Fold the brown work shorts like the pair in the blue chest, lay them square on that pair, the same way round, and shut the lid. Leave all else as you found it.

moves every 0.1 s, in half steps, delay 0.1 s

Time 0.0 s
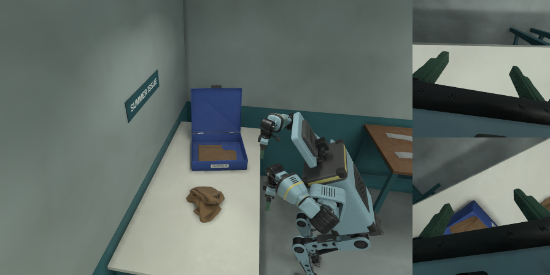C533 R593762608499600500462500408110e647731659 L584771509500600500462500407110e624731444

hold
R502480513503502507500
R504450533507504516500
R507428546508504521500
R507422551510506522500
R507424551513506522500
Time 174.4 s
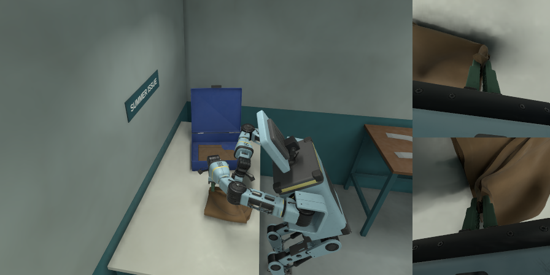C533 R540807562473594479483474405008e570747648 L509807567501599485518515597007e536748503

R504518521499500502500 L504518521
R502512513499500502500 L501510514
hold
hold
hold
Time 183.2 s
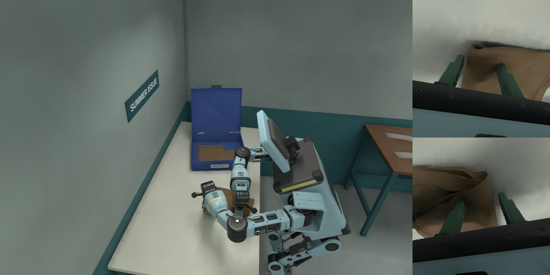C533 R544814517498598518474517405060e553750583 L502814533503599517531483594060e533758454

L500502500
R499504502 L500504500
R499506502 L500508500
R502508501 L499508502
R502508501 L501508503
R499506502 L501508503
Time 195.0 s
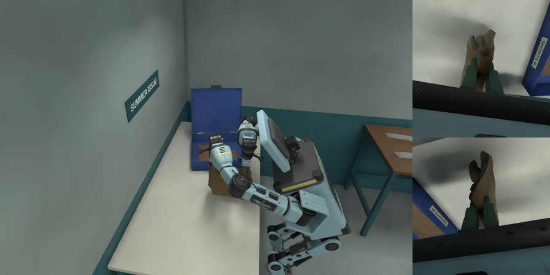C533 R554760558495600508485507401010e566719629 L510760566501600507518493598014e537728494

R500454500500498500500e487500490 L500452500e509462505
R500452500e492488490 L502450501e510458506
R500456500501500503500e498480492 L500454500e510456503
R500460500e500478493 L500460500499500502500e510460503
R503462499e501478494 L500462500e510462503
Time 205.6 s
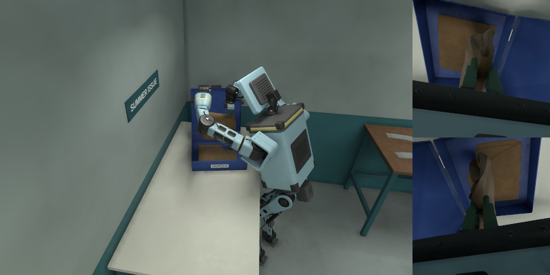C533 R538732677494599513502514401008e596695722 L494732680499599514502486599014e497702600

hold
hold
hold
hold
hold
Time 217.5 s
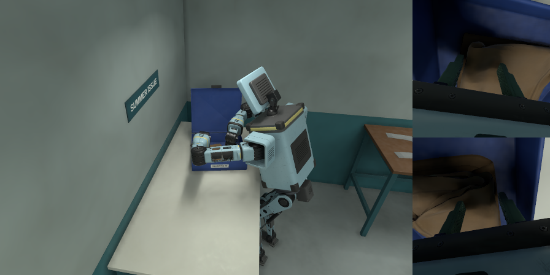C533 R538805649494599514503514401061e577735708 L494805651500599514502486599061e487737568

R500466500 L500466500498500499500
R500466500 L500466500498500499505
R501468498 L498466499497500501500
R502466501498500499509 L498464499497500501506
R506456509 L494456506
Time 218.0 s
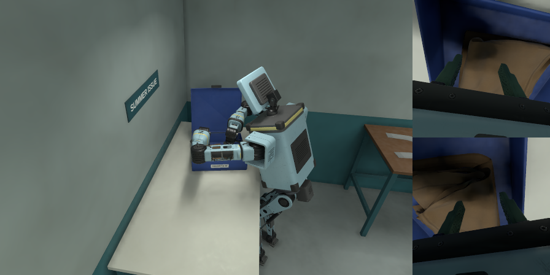C533 R539796648495599512503512401070e577730709 L493796650500599512502488599071e487733568

R511448516497500501506 L491448515498500499506e498470515
R514442520 L489442519
R514442523498500499506 L489440519497500501506
R513442522498500499500 L488442516497500501500
R514444520498500499506 L488444516496500500506
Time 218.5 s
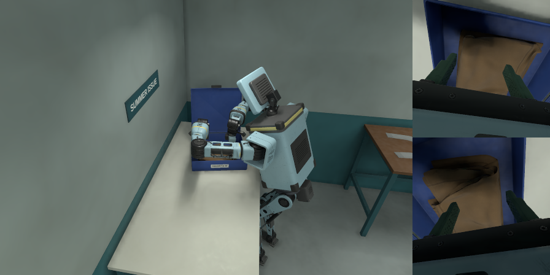C533 R542782653495599510503510401085e581723715 L491782654499599511502489599084e487726571

R514442520497500501500 L487442518
R514446520 L490446517
R509466512498500499500 L494466510
hold
hold
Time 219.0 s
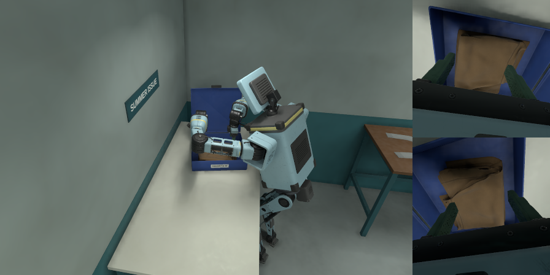C533 R545770657495600508503508400091e586716720 L489770658500600509502491600090e487720576

hold
hold
B498498503
B494493508
B490488514
B486483519
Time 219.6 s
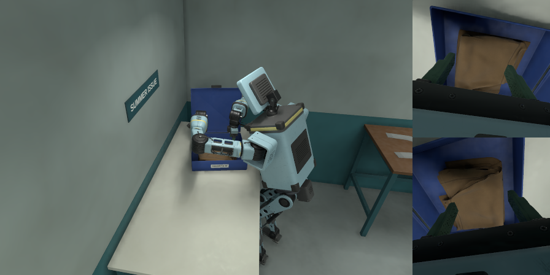C533 R545770657495600508504508400091e586716720 L489770657500600509501491600090e489720575

B482478524
B479474528
B476471533
B474468536
R502500501 B472465539
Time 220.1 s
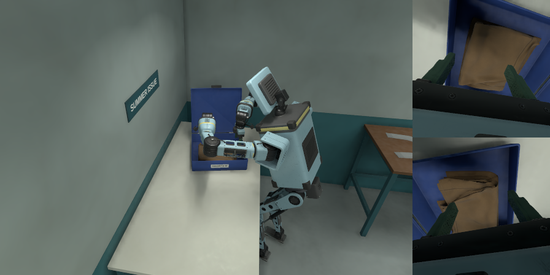C533 R556770653494600507513508401091e591716720 L500770648499600509492491599090e508720567

B471463541
B470461543
B469461544
B469461544
B470462543
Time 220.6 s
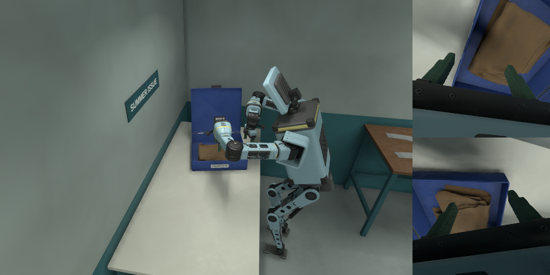C533 R575770650493600506528508404091e599717721 L520770636497600509477491597090e540721556

B471463541
L499500502498500499500 B473465538
B475468535
B477472532
R498500499 B480476528
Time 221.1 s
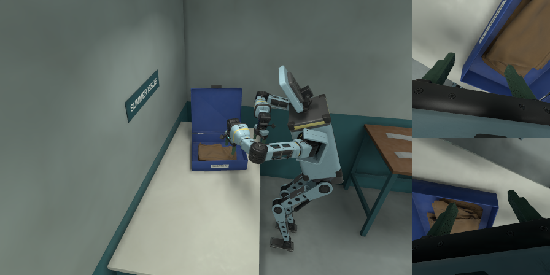C533 R593770649492600505542508410091e606717723 L541770628496600508463491592090e572720552

B483480523
B487485517
B491490512
B496494506
hold
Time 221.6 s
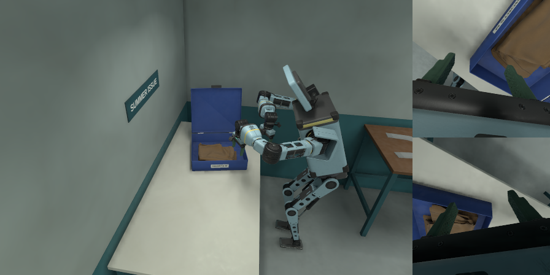C533 R603770650492600504549508413091e609716724 L553770624496600508455491589090e589720551

hold
hold
hold
hold
hold
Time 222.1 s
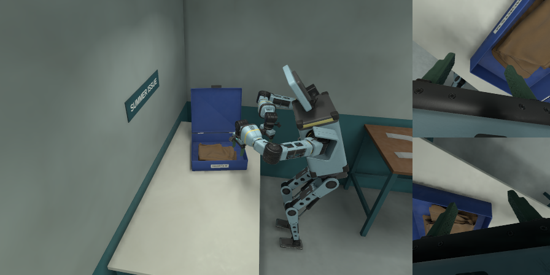C533 R603770650492600505549508413091e609716725 L553770624496600508455491589090e590720551

hold
hold
R498480529500506504497 L499498483501496498500
R500460558498514508500 L498496468504494498500
R499452572495518511500 L498496461505492496500
R499454572498516511495 L498496461503492495500
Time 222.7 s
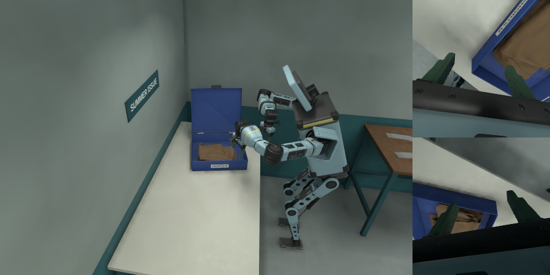C533 R602766656489599504545509411088e611714731 L552769620496600509453491588090e591721549

R499454572498516511500 L498496461503492495500
R499454572498516511500 L497496463505492496500
R499452572498518511500 L497498463505492496500
R499452572498518511495 L498496461505492496500
R497452571498516511500e550476561 L498496461503490495500
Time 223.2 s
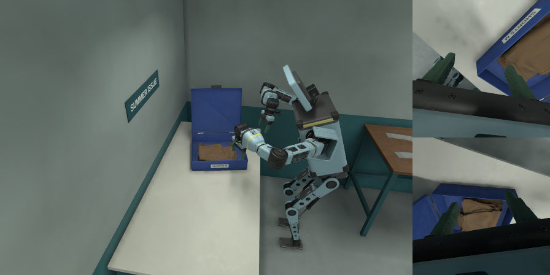C533 R602753675479598504529510405083e621708749 L552768610500599513446489584090e595722541

R497454571498516511500 L498496461503490495500
R500454570497516510500 L495496462505492496500
R497454571497516510497 L495498462505492496500
R492460570495514516500 L498502464505484491500
R490468571492512521500 L502508466506476490500
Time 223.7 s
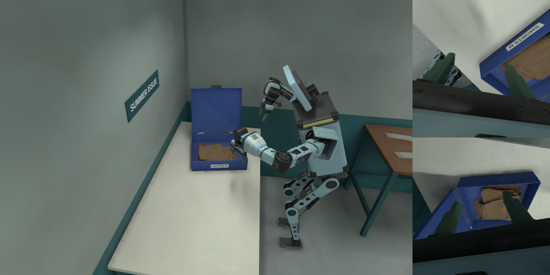C533 R602740694470595505514509401075e635705765 L551767600503599517439488578090e600723534

R487472572490512524500 L503510469508472491500
R487472572490510524500 L503508469508470491500
R487470572490510524500e584518551 L501508468507470488500
R488470570488510523497 L501510468507472488500
R488470570487510525500 L501510468508472491500e521500477
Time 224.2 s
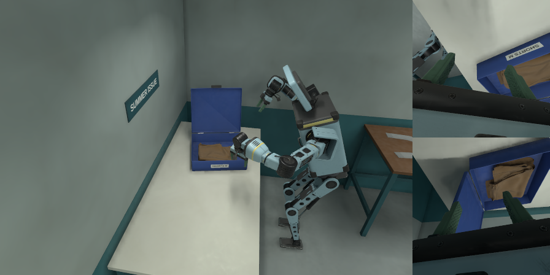C533 R598732713451587500502502400075e655709780 L551769592507597525420490560090e605725527

R487470572490510524500 L503510469508472491500
R489470573490512524500 L501508468507470488500
R487470572488512523500 L501510468507470488500
R487468572488510523500 L500510469508472491500
R489468573489510526500 L500510469508472491500
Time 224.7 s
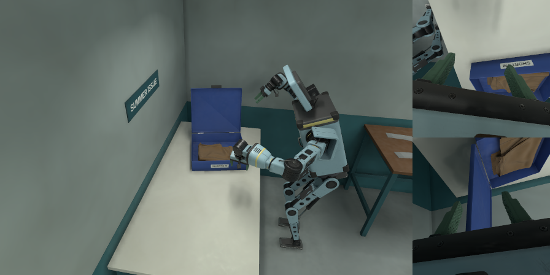C533 R595724732433574497493490401072e677716788 L552772583509594534407496536090e610726521

R489468573489510526500 L501510468507472488500
R489470568491510523500 L502508471506474490500
R493482542493506515500 L500506481504484493500
R498494515 L500502493501494498500
hold
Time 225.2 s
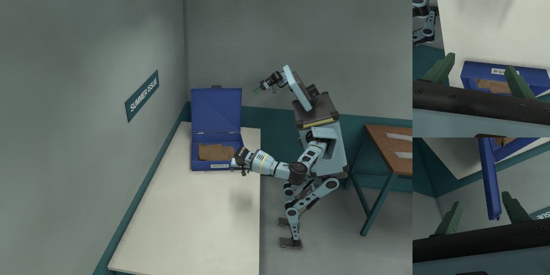C533 R593716750419559497489479403072e693721790 L552774576508591541401502514090e615728517

hold
R499474506500502500495
R495446516500500500492
R495432520
R495434520501500498497
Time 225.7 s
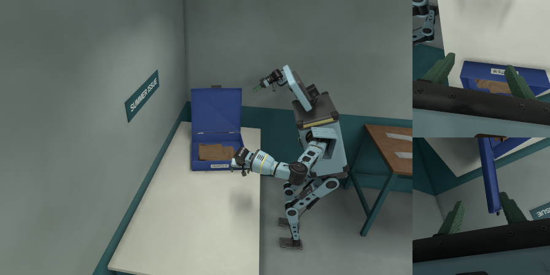C533 R592711751419558497488479403064e691720790 L552774576508591541401502513090e615728517

R495434520
R495438523e475474494
R495456539498500499500
R495476558496502495496
R493490569495502492500
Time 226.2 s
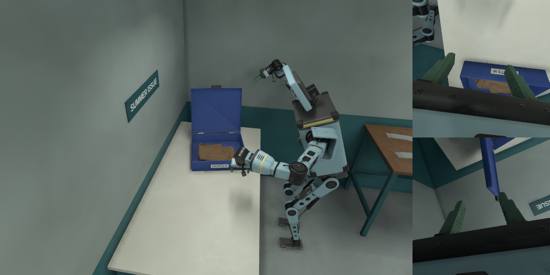C533 R591694758420559497488479403061e684715789 L552774576508591541401502513090e615727517

R493490569497502493500
R494488567497500493500
R497488566497500493496
R496488568497502493500
R493488569497502493500
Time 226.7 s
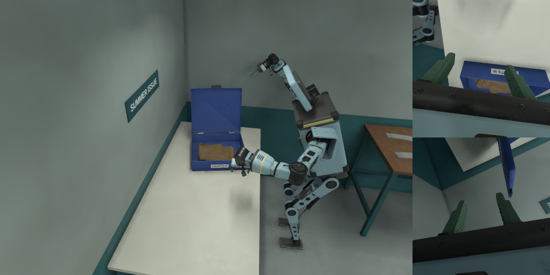C533 R590691776424565495486476404053e682714788 L552774576508591541401502513090e615727517

R494488567497502493500
R495490562497502493500
R498492538
R499498513500500500497
L500500500
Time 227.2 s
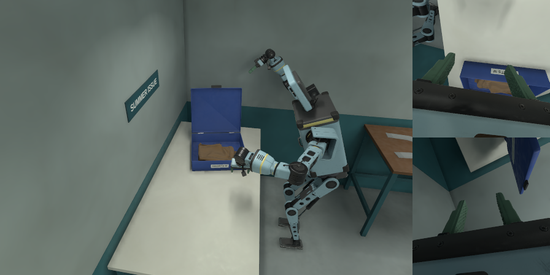C533 R588689792428569493484474405053e676711787 L552774576508591541401502513090e615727517

hold
hold
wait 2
B501501501
B508505508
B520513522
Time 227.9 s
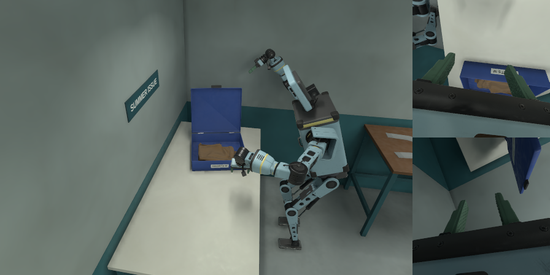C533 R588689792427568494484474405050e676711787 L552774576507591541401502513090e615727517

B532522536
B541528545
B544530548
B540527545
R507498504500502500500 B531521535
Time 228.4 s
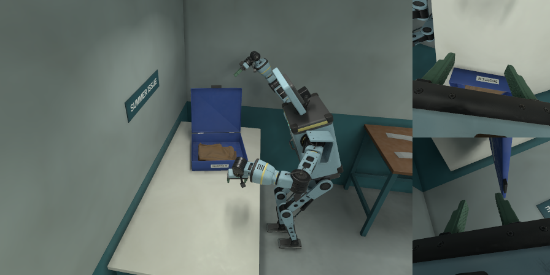C533 R550689769429568484497474403050e639711775 L543774549502591542400502500090e614727499

B518512520
hold
hold
hold
hold
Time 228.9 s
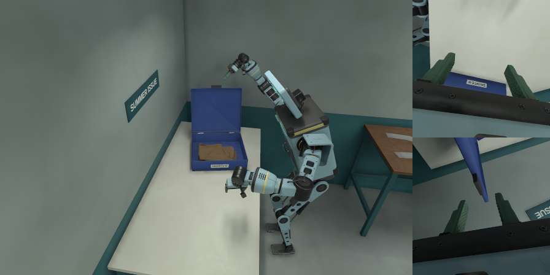C533 R533689755430569480503474403050e620711767 L540774535499591542400502493090e614727490

R494500494
hold
hold
hold
R489512498500500500497
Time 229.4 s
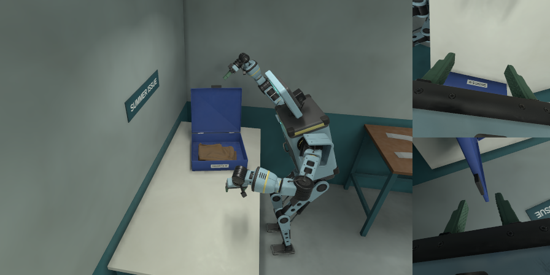C533 R533689755430568480503474403050e621711767 L540774535499591542400502493090e614727490

R475522494500500500495
R469528493
R471526494
R474526493500498500500
R474526493500498500494
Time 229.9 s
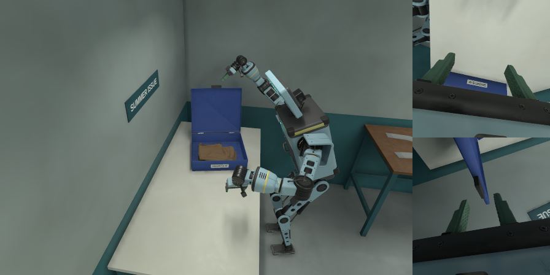C533 R528694753430569480503474403045e619713767 L540774535499591542400502493090e614727490

R477524495
R482518496499500502496
R484516495
R484516495500500500496
R484514495
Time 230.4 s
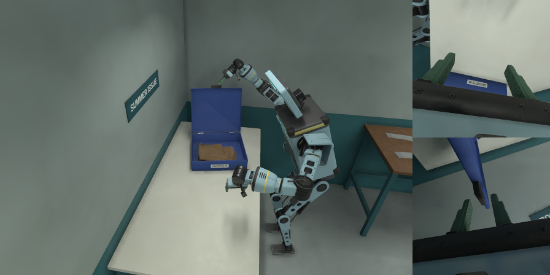C533 R522700752430568479504474404035e617714766 L540774535499591542400502493090e614727490

R484514495
R490510497
hold
hold
R500498500500500500488
